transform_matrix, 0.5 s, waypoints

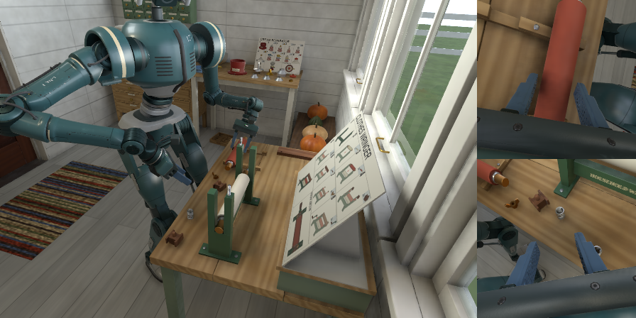R 343 -178 834, 24 60 -76, 92 -38 -1, 51. L 256 212 757, 2 -51 -86, -89 -40 21, 53. Base. Camera 948 -650 1360, -54 67 -51, 76 64 4
right matrix: 0.297 0.925 0.238 0.343 0.703 -0.380 0.601 -0.178 0.646 -0.011 -0.763 0.834; gripper: 0.051
left matrix: 0.456 -0.890 0.023 0.256 -0.763 -0.404 -0.505 0.212 0.459 0.213 -0.863 0.757; gripper: 0.053
base: 0.000 0.000 0.000

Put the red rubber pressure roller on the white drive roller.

right matrix: 0.297 0.925 0.237 0.343 0.703 -0.380 0.601 -0.178 0.646 -0.012 -0.763 0.834
left matrix: 0.456 -0.890 0.025 0.257 -0.762 -0.405 -0.505 0.199 0.460 0.211 -0.863 0.736
